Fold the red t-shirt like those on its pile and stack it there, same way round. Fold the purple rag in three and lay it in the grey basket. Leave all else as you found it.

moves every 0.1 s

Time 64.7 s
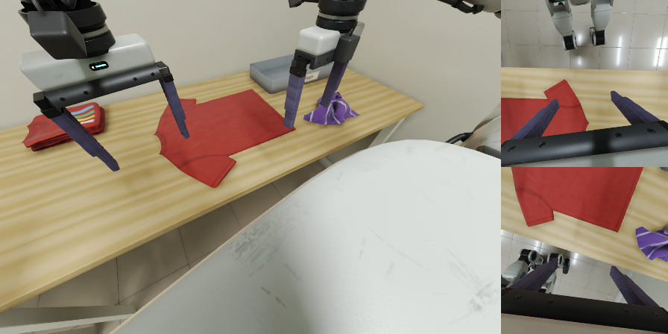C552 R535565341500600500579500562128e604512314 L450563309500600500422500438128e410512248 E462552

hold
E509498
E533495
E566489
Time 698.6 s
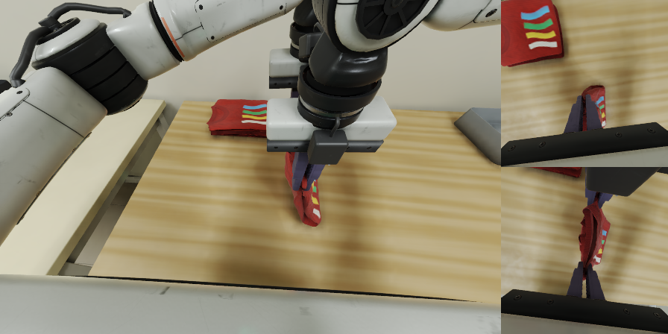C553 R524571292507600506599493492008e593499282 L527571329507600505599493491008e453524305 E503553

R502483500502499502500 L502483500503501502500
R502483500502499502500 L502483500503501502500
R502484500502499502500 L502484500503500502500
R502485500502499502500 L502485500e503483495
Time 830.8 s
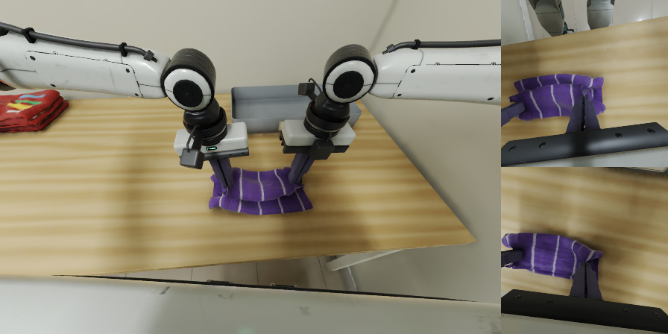C553 R528596311492600499599509509002e603521284 L485596308508600501401508492003e406517297 E503553

R499489502 L501489502500500498500
R499488502500500501500 L501489502e497493497
R499488502 L501489503500500499500
R500490502500500501500 L501490502500500499500
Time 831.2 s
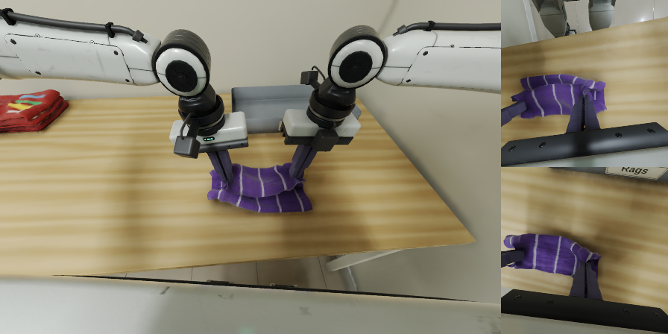C553 R528591312490600499599510509002e603519284 L485591309510600501401510491003e405515296 E503553

R500494501 L500494501
hold
L500500500
L500500500
R499501500 L500501500
R500505499 L500505499
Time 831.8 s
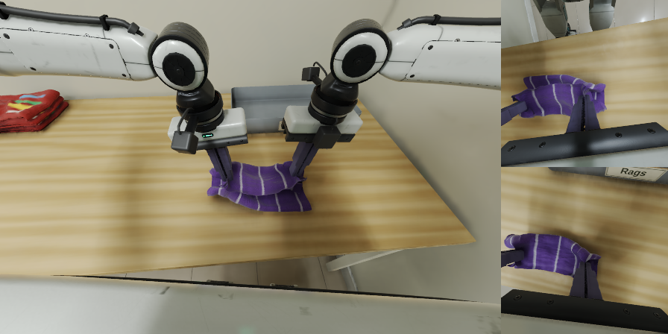C553 R528590312490599499599510509002e603519284 L485590309510599501401510491003e405514296 E503553

R501509498 L499509498500500501500
R502511498500500499500 L499510497
R502510498 L499510498500500501500
R501510498500500499500 L499510498
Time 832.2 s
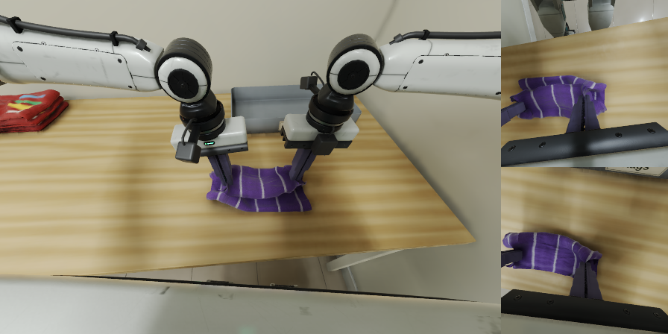C553 R528593312491600499599509509002e604520284 L485593308509600501401509492003e405516297 E503553

R501510499 L499510499500500501500
R501510499500500499500 L499510499
R501510499 L499510499500500501500
R501510499500500498500 L498510499500500502500
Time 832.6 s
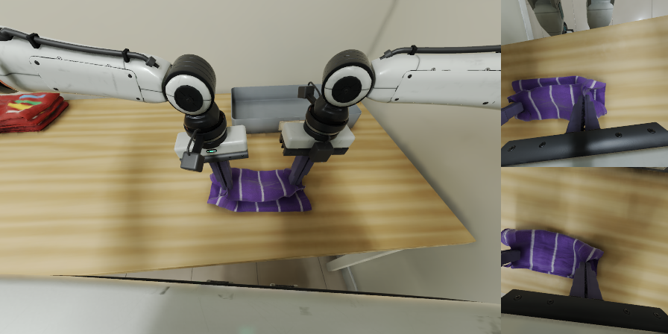C553 R529598311492600499599508509002e603522285 L484599307507600500401507492003e406518297 E503553

R502510500500500498500 L498510499500500502500
R502511500500500498500e496498502 L499511500500500502500
R502511500501500498500e494499503 L499511500500500502500
R501509500501500497500e494502504 L499509500500500502500
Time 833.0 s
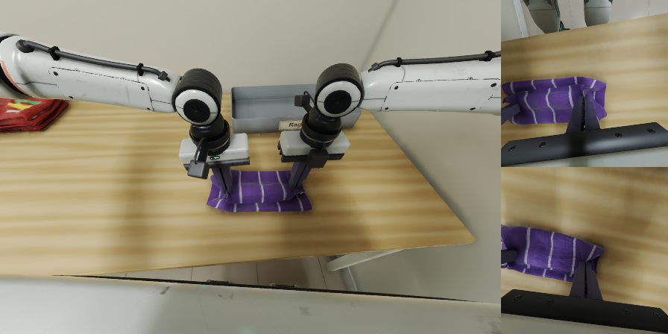C553 R529603311496600500600504509002e602522286 L484603307504600500400504492003e408519299 E503553

R501508500 L499508500500500502500
R502508501500500498500 L498508500500500502500
R502507500 L498507500500500502500e505500502
R501506500500500498500 L498506500e504498501
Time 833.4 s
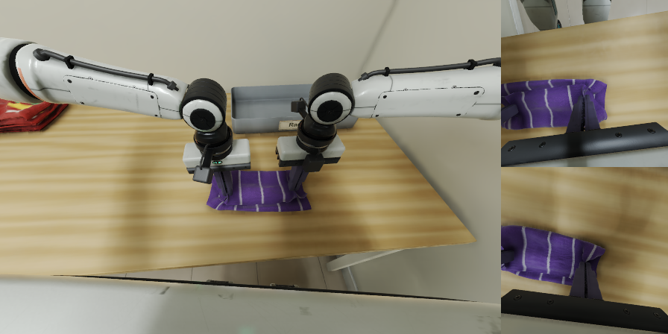C553 R530606311498600500600502509002e600524287 L483606307501600500400501492003e410520300 E503553

R502505500 L498504500
L498503499500500501500
R502502499
hold
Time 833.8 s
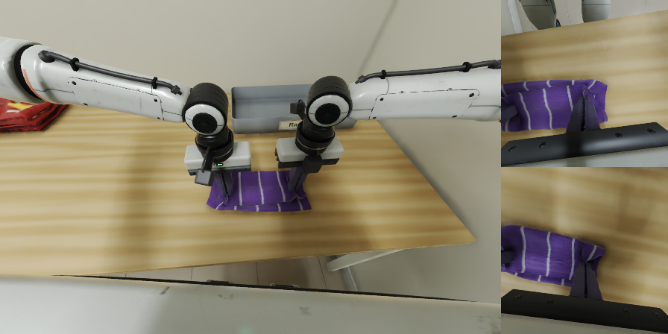C553 R529607311499600500600501509002e600524287 L483607307501600501400501492003e411520300 E503553

hold
R501499499 L498498500
R499497499 L498497500
R496497499 L495498499
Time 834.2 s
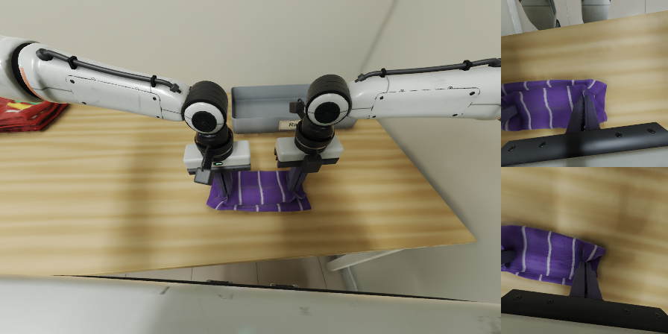C553 R529606311499600500600501509002e599524287 L483607307501600500400501492003e410520300 E503553

R493499499 L492499499
R492500499 L491500499
R493500500 L492501499
R496501500 L494501499
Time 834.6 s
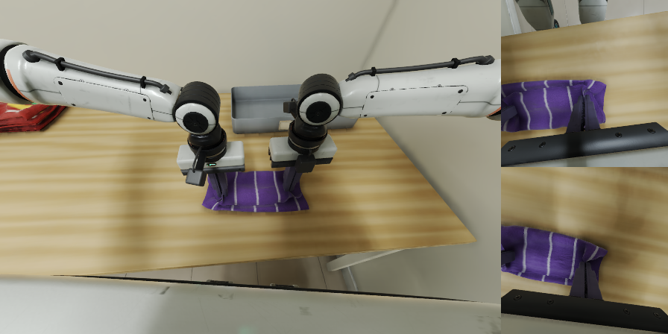C553 R526606311500600500600500509002e596523289 L480607307501600500400501492003e407520299 E503553

R499502500500500501500 L497502499499500499500
R501503500 L499504499
R501504500500500501511 L499505499500500499510
R502505499
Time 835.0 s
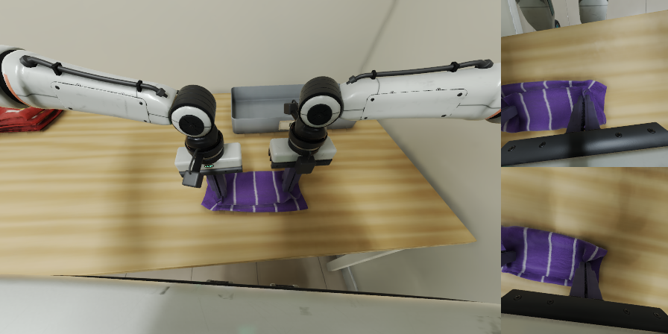C553 R525607311498600500600502509002e597524289 L479608306503600500400503492003e406521298 E503553

R503504500500500500517 L497502500500500500516
R503503500 L497502500
R503501500500500500506 L496502500500500501520
R503502500 L496502499
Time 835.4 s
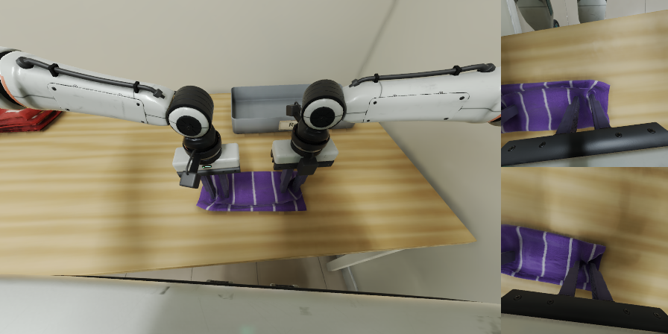C553 R527608311498600500600502509025e598525288 L478608306502600500400502492025e405521298 E503553

R504502500500500500506 L496502499500500500506
R504501500 L496502500
R504502500499500500506 L496502500500500500506
R504502501 L496502499
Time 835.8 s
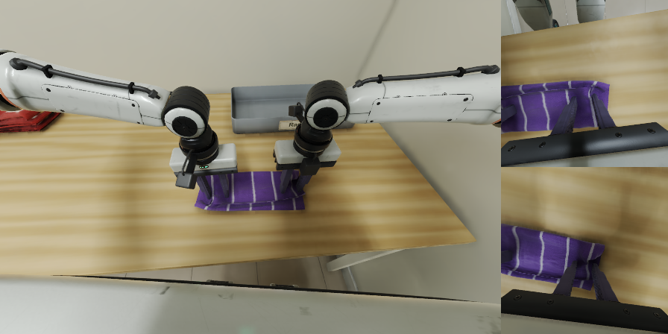C553 R528608311497600500600503509037e600525288 L476608306502600500400502492037e403521297 E503553

R504501501500500499506 L496502499500500500505
R504502500 L496502500
R504502500500500500504 L496502500499500500505
R504501500 L496502500
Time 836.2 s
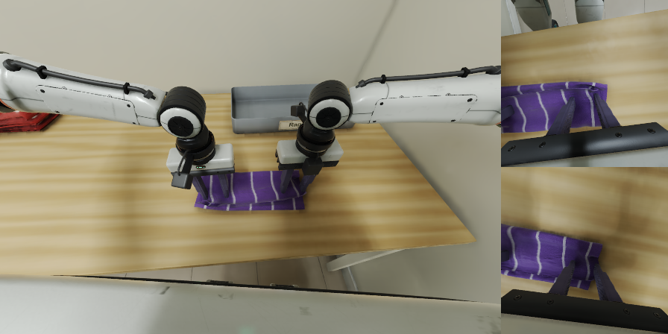C553 R530608311498600500600502509046e600525287 L475608306502600500400502492046e402521296 E503553

R503501500 L497502500
R503501500 L497502499
R503501501 L497502499
R502499501 L497500500
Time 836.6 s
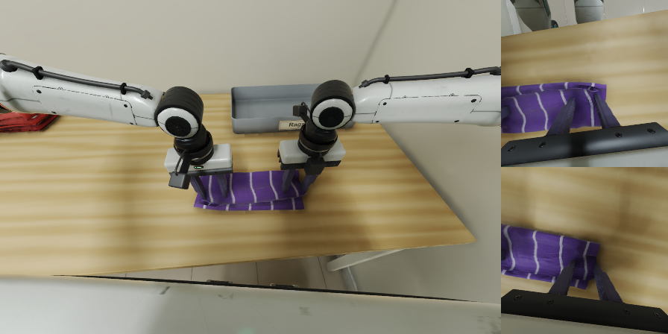C553 R531608311498600500600502509046e601525287 L474608306502600500400502492046e401521296 E503553

R501496500 L498497500
R500490500 L500491500
R499484500 L501484500
R499481500e500488498 L501480500
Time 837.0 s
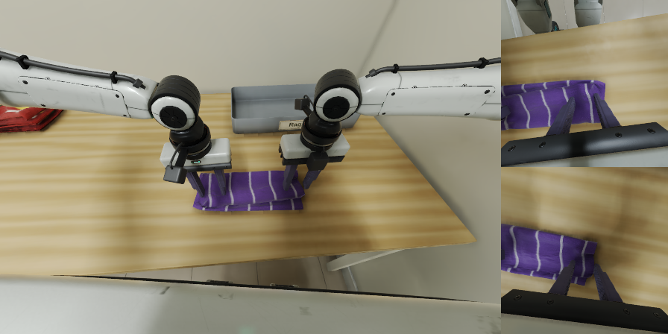C553 R531603311498600500600502509046e602524286 L474603306502600500400502492047e400520295 E503553

R500481500e499487498 L500482500
R500488500 L500489500
L500496500
hold
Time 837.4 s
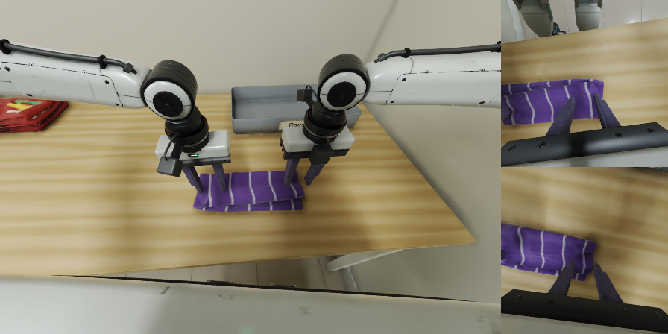C553 R531599311498600500600502509046e602520285 L474599306502600500400502492047e400517294 E503553

hold
R500499499500493500500 L499500498500507500497
R500498498500486500497 L497499497501515501496
R501498497500483499500 L497498497501518501500
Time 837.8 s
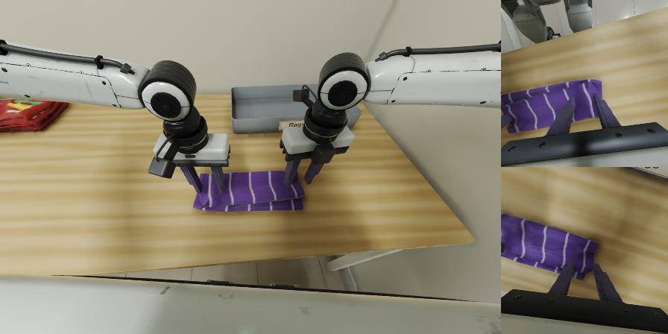C553 R531599310498600500597502522046e602521285 L473599305501600500400501506044e399518294 E503553

R501499497500483499500 L497498497500518500500e499497498
R500499498500483500500 L497499497500517500500
R500499498500483500497 L497499497500517500497
R500500497500483500500 L498499496500518501500
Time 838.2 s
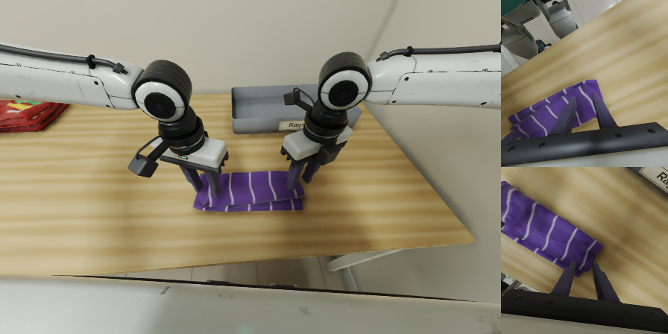C553 R531598309499600499588501547041e602521285 L472599304501600500405501533040e398517293 E503553

R500500497501483499500 L498499496500518501500
R500500498501483499500 L498499497500518501500
R500499499500483500497 L498500498500518500497
R500500499500483500500 L499500498500517500500
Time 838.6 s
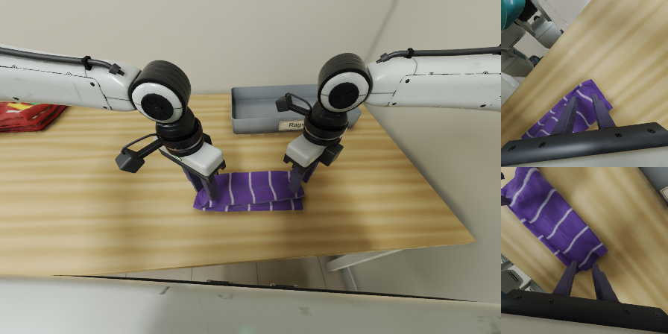C553 R531598308499600500573501568038e602522285 L471598302501600500418501557037e397518293 E503553

R500500498500483500500e499498500 L499500498500517501500
R500500498500483500500 L499500498500517500500
R500500498499484500500 L500501498499517499500
R500501498499484500500 L500501498499516499500
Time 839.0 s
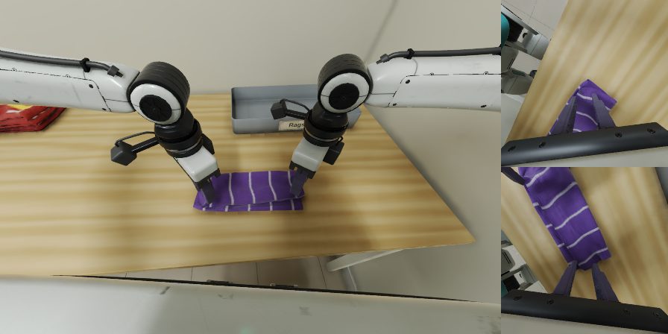C553 R531598308500600499553501585038e602522285 L471599301501600499436501577037e397519293 E503553

R500502498499484500500 L500501498499516500497e500500500
R500502498499483500500 L499502497498517500500
R499502499499483501497 L500502498498517499500
R499503499499484501500 L500502498499516499500
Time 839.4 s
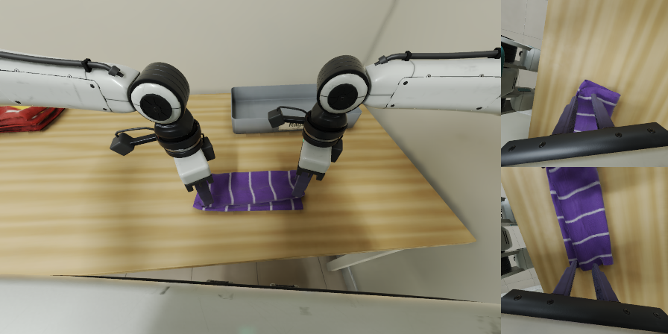C553 R531599307499600497529503596038e602523286 L471599300501600496457504590034e397520293 E503553

R500503498499484500500 L500503498499516499500
R500503498499484500500e499500501 L500504498499516499500
R499503499499484500500 L499504499499516500500
R499504499499483500500 L499504499499517500500
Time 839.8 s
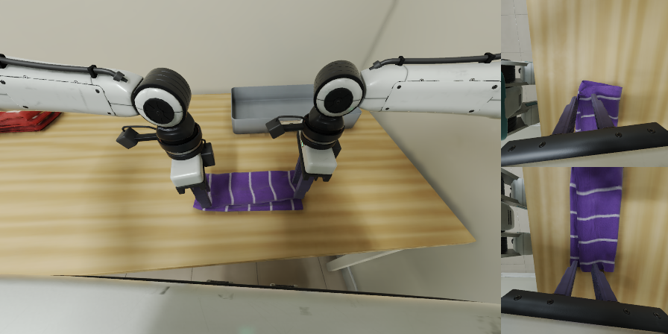C553 R531600306500600496505504600035e602524286 L470601300500600494481506598034e396522293 E503553

R499504498499484501500 L500504499498516499500
R500502499500491501500 L500502499499509499500
R501501500500497500500
R500500500
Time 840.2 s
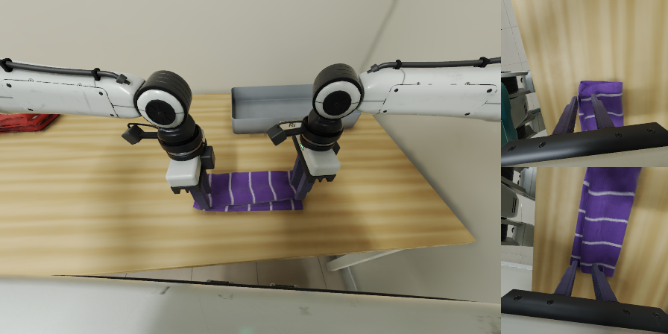C553 R531601306500600495492505600035e602525286 L470601299501600493493507600034e396523293 E503553

hold
L502500500
R500501500 L510500501e511497506
L517501502e519497510
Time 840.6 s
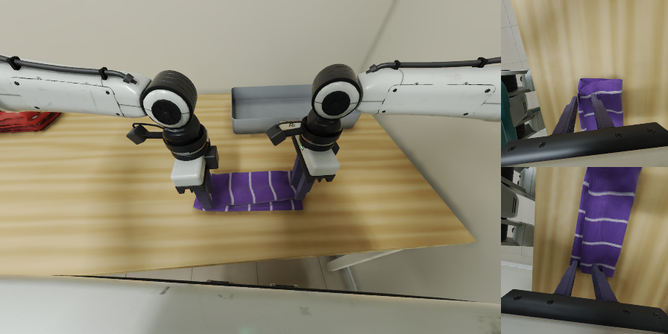C553 R530602306500600495493505600035e601526287 L473602300501600493493507600034e398523294 E503553

R501502500 L518502502e519498510
R500503500 L516503502501500500500
R500503500 L512504501
R500504500 L508504501
